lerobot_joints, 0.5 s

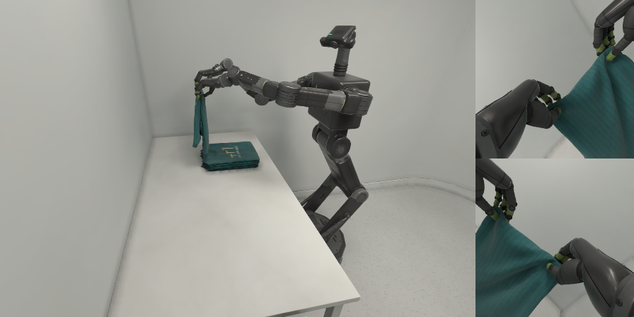R joints 65 25 -5 68 47 -70 -21, 695 -320 439, 48 17 -86, 81 30 51, 0, tips 24 47 121, 17 62 126, 3 54 123, -13 53 122, -27 55 110. L joints 98 -3 -86 52 46 -46 53, 695 -128 437, 47 -17 -86, -81 30 -50, 2, tips 17 -45 121, 30 -62 126, 5 -62 126, -13 -58 123, -28 -56 109. Torso joints 389. Base. Camera 743 1194 784, -16 -86 -48, -98 18 0
{"right_j1.pos": 65.3, "right_j2.pos": 25.2, "right_j3.pos": -4.8, "right_j4.pos": 68.2, "right_j5.pos": 46.8, "right_j6.pos": -70.1, "right_j7.pos": -20.7, "right_grip.pos": 0, "right_thumb_x.pos": 23.8, "right_thumb_y.pos": 47.1, "right_thumb_z.pos": 121.1, "right_index_x.pos": 17.3, "right_index_y.pos": 62.2, "right_index_z.pos": 126.1, "right_middle_x.pos": 3.4, "right_middle_y.pos": 53.8, "right_middle_z.pos": 122.8, "right_ring_x.pos": -12.9, "right_ring_y.pos": 52.6, "right_ring_z.pos": 121.9, "right_little_x.pos": -27.2, "right_little_y.pos": 54.5, "right_little_z.pos": 109.5, "left_j1.pos": 97.6, "left_j2.pos": -2.6, "left_j3.pos": -86.2, "left_j4.pos": 52.5, "left_j5.pos": 45.6, "left_j6.pos": -45.8, "left_j7.pos": 53.1, "left_grip.pos": 2, "left_thumb_x.pos": 17.4, "left_thumb_y.pos": -44.8, "left_thumb_z.pos": 121.0, "left_index_x.pos": 29.8, "left_index_y.pos": -61.7, "left_index_z.pos": 125.7, "left_middle_x.pos": 4.5, "left_middle_y.pos": -62.4, "left_middle_z.pos": 126.1, "left_ring_x.pos": -12.9, "left_ring_y.pos": -57.5, "left_ring_z.pos": 122.8, "left_little_x.pos": -27.7, "left_little_y.pos": -56.2, "left_little_z.pos": 109.1, "t1.pos": 388.6, "forward.pos": 0.0, "left.pos": 0.0, "turn_left.pos": 0.0}

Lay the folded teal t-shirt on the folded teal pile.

{"right_j1.pos": 65.6, "right_j2.pos": 24.0, "right_j3.pos": -5.4, "right_j4.pos": 65.8, "right_j5.pos": 46.2, "right_j6.pos": -68.1, "right_j7.pos": -21.5, "right_grip.pos": 0, "right_thumb_x.pos": 21.3, "right_thumb_y.pos": 75.8, "right_thumb_z.pos": 102.6, "right_index_x.pos": 19.9, "right_index_y.pos": 35.1, "right_index_z.pos": 114.8, "right_middle_x.pos": 4.2, "right_middle_y.pos": 47.8, "right_middle_z.pos": 119.8, "right_ring_x.pos": -12.8, "right_ring_y.pos": 53.3, "right_ring_z.pos": 121.8, "right_little_x.pos": -27.1, "right_little_y.pos": 54.5, "right_little_z.pos": 109.5, "left_j1.pos": 96.7, "left_j2.pos": -2.5, "left_j3.pos": -86.1, "left_j4.pos": 50.3, "left_j5.pos": 46.0, "left_j6.pos": -43.8, "left_j7.pos": 51.4, "left_grip.pos": 0, "left_thumb_x.pos": 20.5, "left_thumb_y.pos": -74.4, "left_thumb_z.pos": 103.6, "left_index_x.pos": 20.3, "left_index_y.pos": -38.9, "left_index_z.pos": 115.8, "left_middle_x.pos": 4.8, "left_middle_y.pos": -48.5, "left_middle_z.pos": 119.5, "left_ring_x.pos": -12.2, "left_ring_y.pos": -55.3, "left_ring_z.pos": 121.9, "left_little_x.pos": -27.6, "left_little_y.pos": -56.2, "left_little_z.pos": 109.1, "t1.pos": 388.6, "forward.pos": 0.0, "left.pos": -0.1, "turn_left.pos": 0.0}
